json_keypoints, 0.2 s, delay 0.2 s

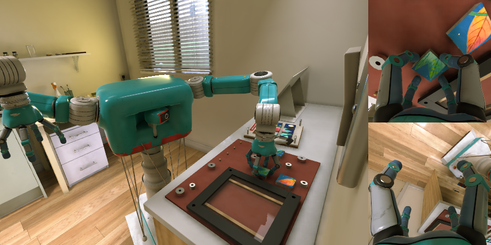R 272 -410 233, 0 0 -100, 0 100 0, 120, tips 0 -67 123, 66 0 123, 0 66 123, -66 0 123. L 525 246 31, 0 0 -100, 96 29 0, 52, tips 0 32 123, 33 0 123, 0 -33 123, -33 0 123. Base. Camera 899 -249 472, -82 42 -38, 49 87 -8
{"right": {"points": [272.5, -410.6, 352.7, 272.4, -480.0, 232.4, 272.3, -340.0, 233.0], "thumb": [0.0, -66.9, 123.3], "index": [66.4, 0.0, 123.4], "middle": [0.0, 66.5, 123.4], "ring": [-66.4, 0.0, 123.4]}, "left": {"points": [525.5, 245.9, 150.6, 559.8, 256.1, 30.5, 490.8, 234.9, 30.7], "thumb": [0.0, 32.4, 123.1], "index": [32.9, 0.0, 123.0], "middle": [0.0, -33.1, 122.9], "ring": [-33.1, 0.0, 123.0]}, "base": [0.0, 0.0, 0.000]}

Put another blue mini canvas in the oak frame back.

{"right": {"points": [272.3, -410.6, 352.8, 272.2, -480.1, 232.5, 272.1, -339.8, 233.1], "thumb": [0.0, -67.1, 123.0], "index": [66.3, 0.0, 123.5], "middle": [0.0, 66.4, 123.5], "ring": [-66.3, 0.0, 123.5]}, "left": {"points": [525.2, 245.4, 145.2, 550.1, 252.6, 25.1, 500.1, 237.3, 25.2], "thumb": [0.0, 29.2, 123.2], "index": [30.0, 0.0, 123.1], "middle": [0.0, -30.4, 123.0], "ring": [-30.0, 0.0, 123.1]}}
